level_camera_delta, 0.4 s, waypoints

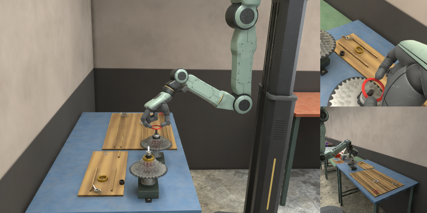R -5 501 1268, 5 98 -21, -95 -1 -31, 23, tips 22 27 128, 22 85 130, 8 54 78, -13 50 69. Base. Camera 678, 1 30 95, 100 -2 0

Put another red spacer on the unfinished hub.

R500516500499500500485t500503499i500496499m500500500r500500500
